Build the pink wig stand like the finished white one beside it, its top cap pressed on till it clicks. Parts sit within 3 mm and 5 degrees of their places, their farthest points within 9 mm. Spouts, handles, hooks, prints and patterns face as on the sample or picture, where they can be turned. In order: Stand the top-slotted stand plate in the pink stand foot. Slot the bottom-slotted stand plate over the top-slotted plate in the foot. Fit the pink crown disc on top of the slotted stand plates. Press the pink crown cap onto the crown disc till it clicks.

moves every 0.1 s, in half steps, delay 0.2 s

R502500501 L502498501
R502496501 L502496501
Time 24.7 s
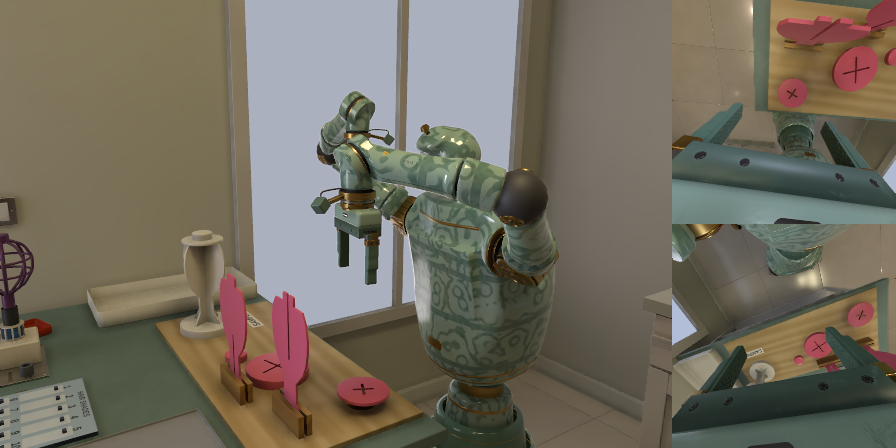C513 R514555597501600501539500408110e497530659 L511577495500600500460500591110e577536470

R502488501e505488503 L503488499e503488502
R502478501e511476504 L503478499499500502500e505480503
R504470500499500502500e513466506 L503468502e501478503
R505462503e515460507 L502462504e500472504
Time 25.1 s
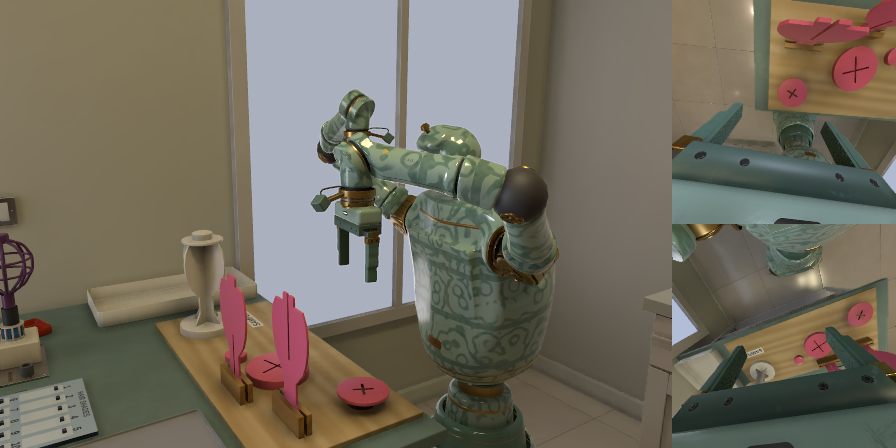C513 R514554597501600501539500408110e498529660 L511575495500600500459500591110e577535470

R503456502e517454506 L502454501e504458509
R502448501e520450502 L502448501e505450515
R500448500e520450502 L502448501e505450515
R500456500e517454503 L502456501e504454512
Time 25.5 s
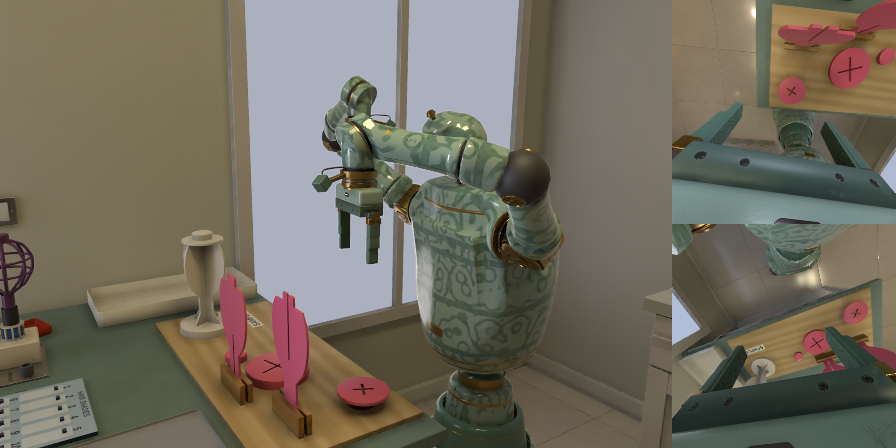C513 R515545597500600500539500408110e501520661 L512566495499600499459500591110e578527471

R502462501e512458503 L500462500e504460509
R500460500e512458503 L500460500e504460509
R500462500e511458502 L502460501e505460508
R502460501e511456502 L502458501e505458508
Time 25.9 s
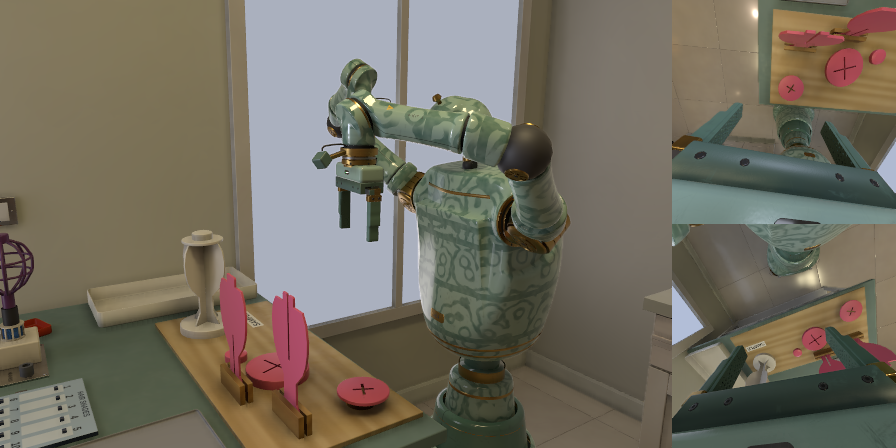C513 R515535597500600500539500408110e505510662 L512556495499600500459500591110e579517474

R502456501e511454502 L500456500e504456509
R500454500e513454501 L500456500e504456509
R500460500e511458502 L500460500e504460509
R500462500e509460501 L500462500e503462507
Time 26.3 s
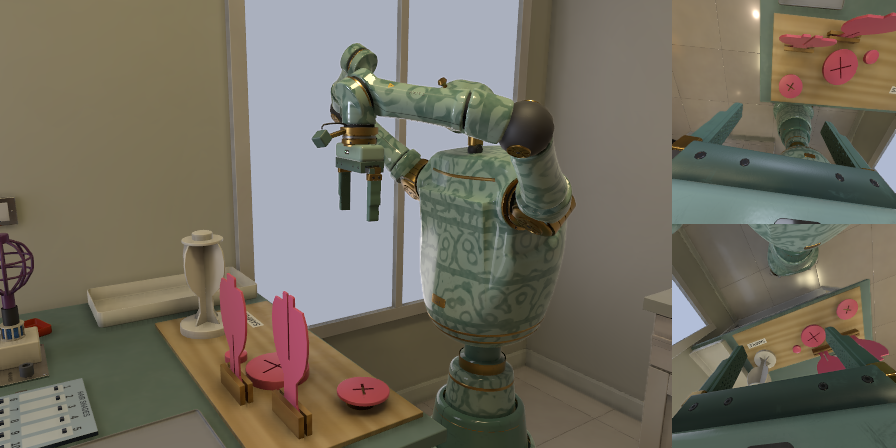C513 R515525597500600500539500408110e507500662 L512547496499600500460500591110e580508476

R500462500e508460502 L500462500e503462507
R500464500e508460502 L500464500e501462505
R500460500e509458501 L502460501e503460507
R500458500e509458501 L502458501e503460507
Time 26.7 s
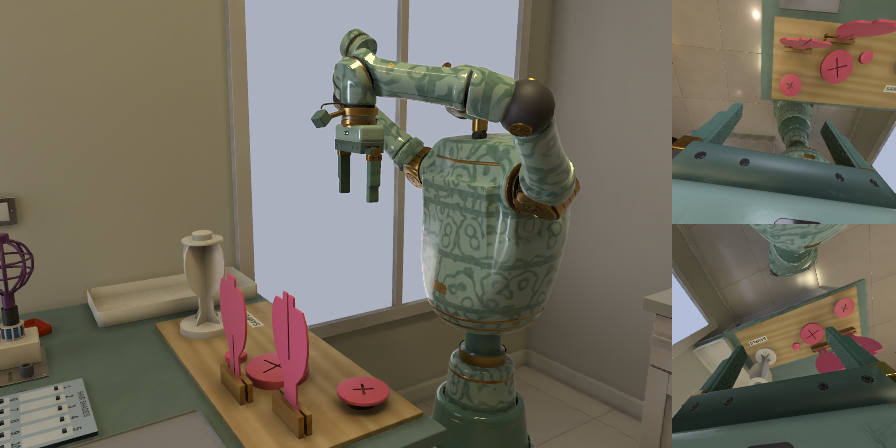C513 R515517597500600500539500408110e510491663 L512538495499600500460500591110e580499478

R502462501e506460501 L500462500e501462505
R502460501e507458500 L500462500e501460505
R500460500e507456500 L500460500e501460505
R500460500e507458500 L500460500e501460505
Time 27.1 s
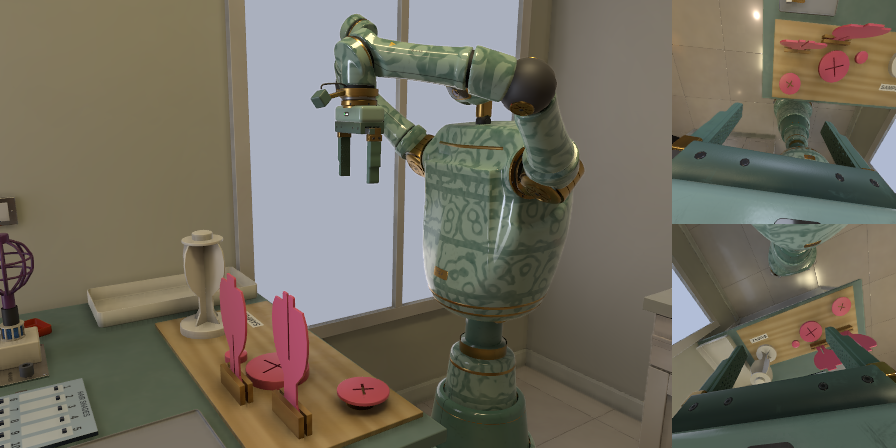C513 R515509597500600500539500408110e511482663 L512530495500600500459500591110e580490479

R500462500e504460500 L500462500e500462504
R500458500e507456500 L500458500e500460504
R500458500e507456500 L500458500e500460504
R500464500e504460500 L500464500e501462503
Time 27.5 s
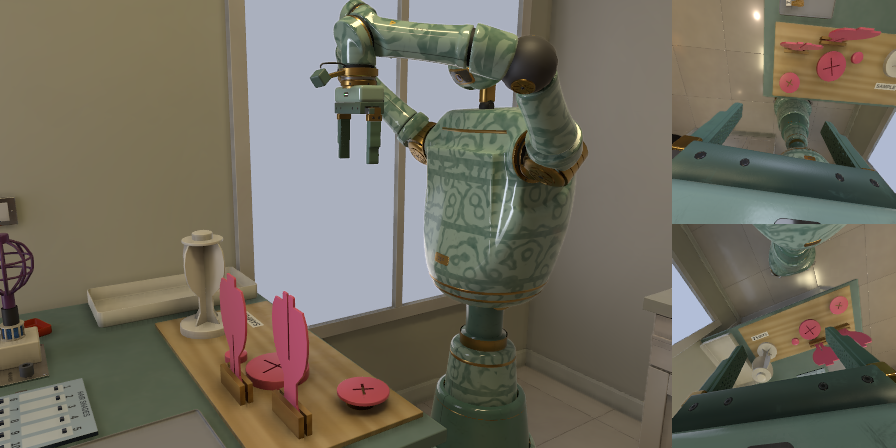C513 R514499597500600500539500408110e513471663 L512520495500600500460500591110e581479481

R500474500e499466502 L500474500e500468500
R500484500e499478502 L500484500e500478500
Le500492500
hold
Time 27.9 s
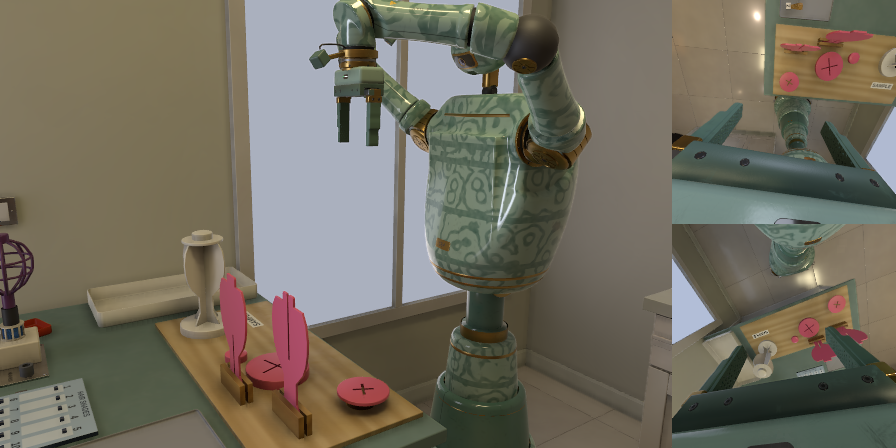C513 R514493597500600500539500408110e513464663 L511515495499600500459500591110e581474481

hold
R502496501
L502496501
hold
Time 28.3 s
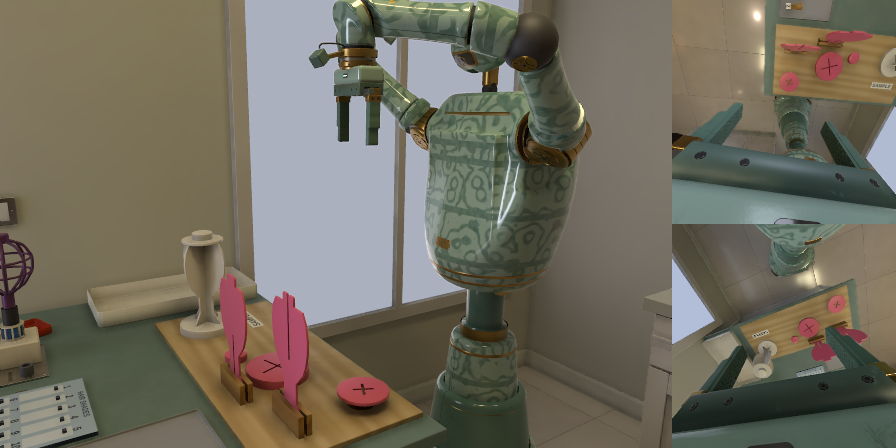C513 R514493597500600500539500408110e513463664 L511515495500600500459500591110e581473481

B502500503
B506501509
B511501516
B515502522
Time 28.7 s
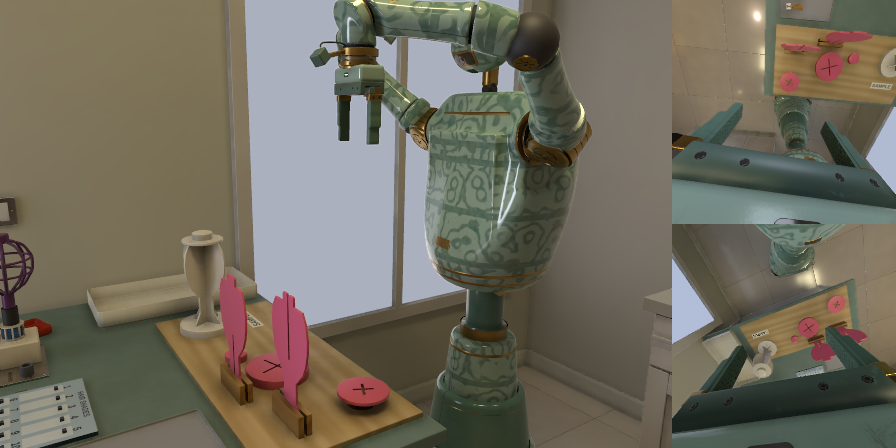C513 R514493596500600500540500408110e513463663 L512514495499600500459500591110e581473481

B518502527
B521503531
B524503535
B525503537
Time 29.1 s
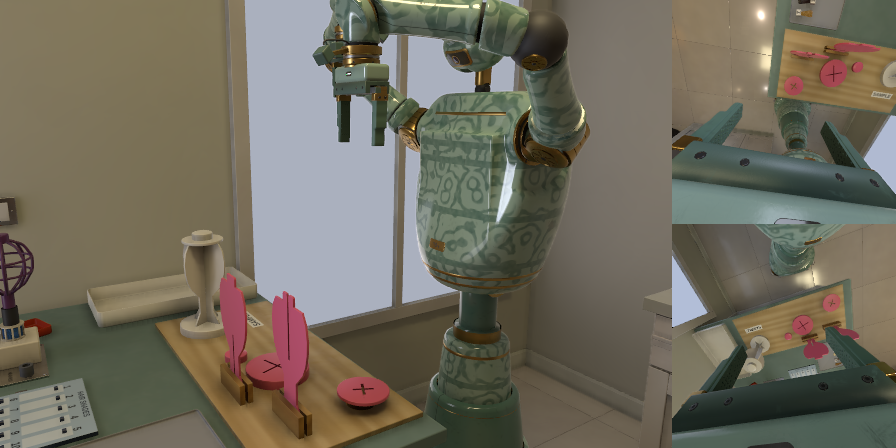C513 R508493586500600500546500411110e504463655 L513514485499600500452500588110e583473477

B526503538
B526504538
B525503537
B522503533
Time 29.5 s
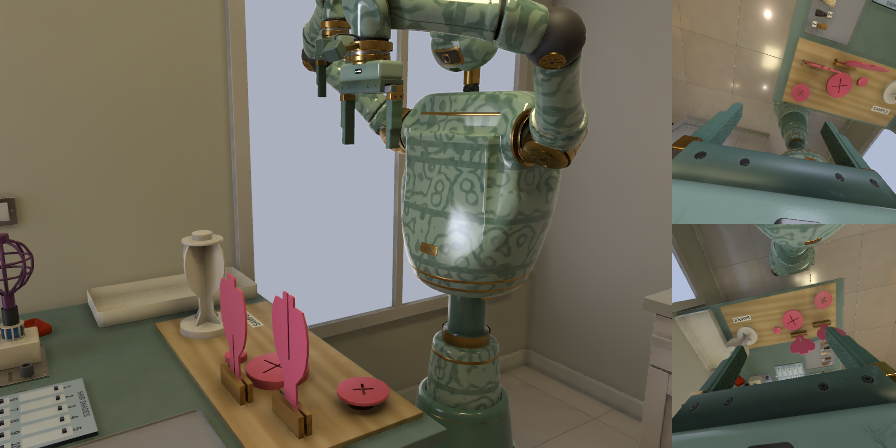C513 R499493570500600500556500417110e488463638 L516514469500600500443500582110e587473470

B520503530
B517502525
B512501518
B508501512
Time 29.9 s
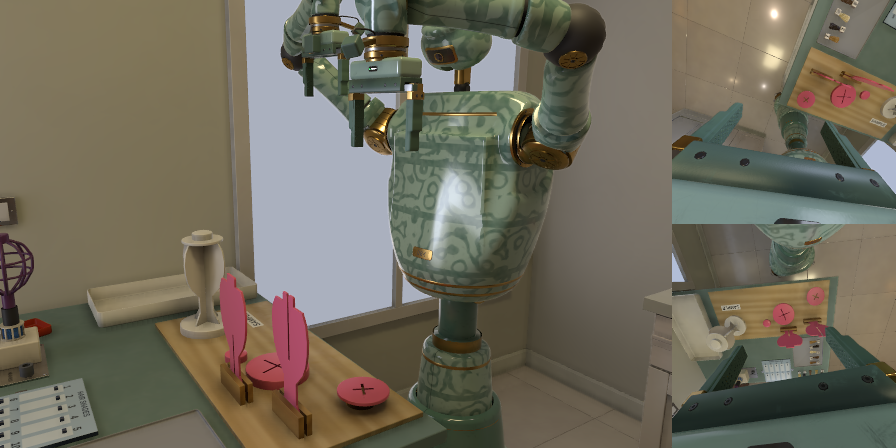C513 R494493555500600500564500423110e476463620 L521514456500600500435500576110e591473463

R501498505500500500500 B504500506
R502498504
hold
hold
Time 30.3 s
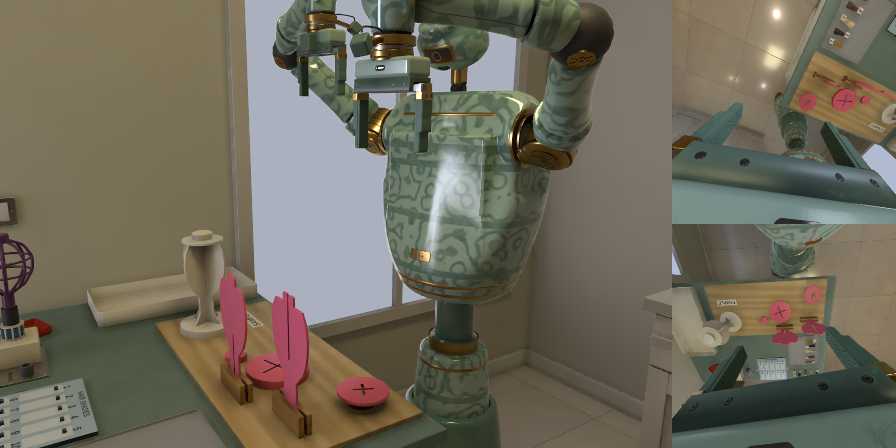C513 R493493550500600501566500425110e471463613 L522514452500600500433500574110e593473461

hold
R499506495500504500500
R498514492500508500460
R498524485500514500460
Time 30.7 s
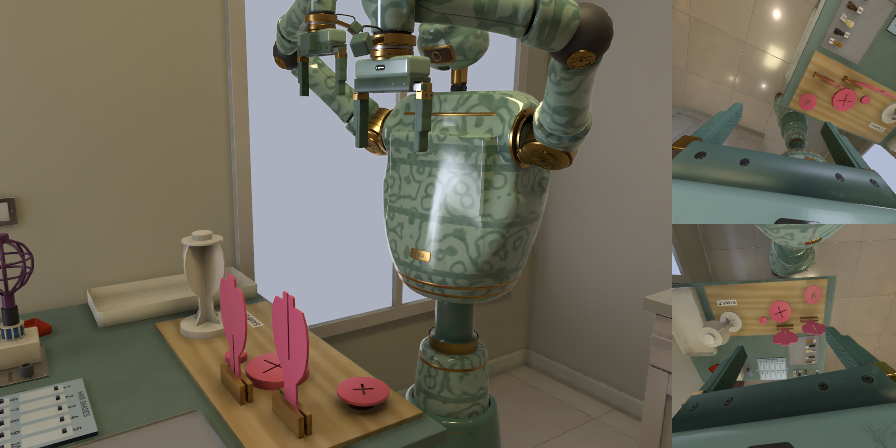C513 R493493550500600500566500425110e471463613 L522514453500600500433500574110e593473461

R496534476500522500460
R492548467500528500472
R490556462500534500500
R492560460498536499500
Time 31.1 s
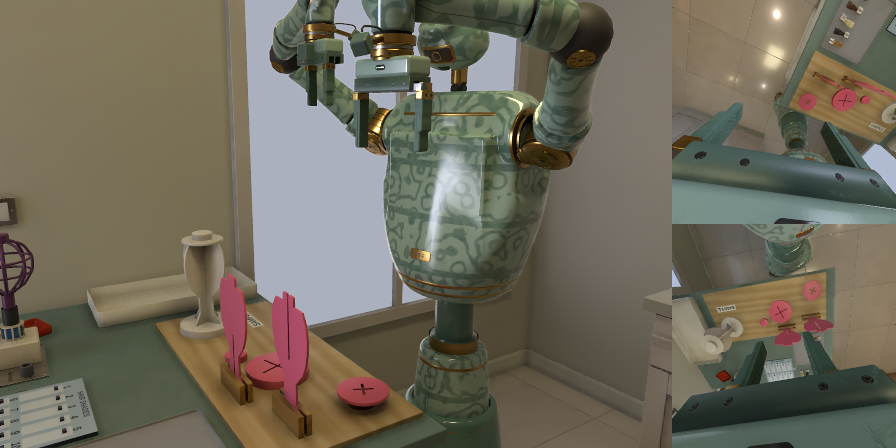C513 R492499546500600501556500417042e469466610 L523514453500600499433500574110e593473461

R492560460498536499500
R490562459500536500500
R490560459499536502500
R492560460497536501500
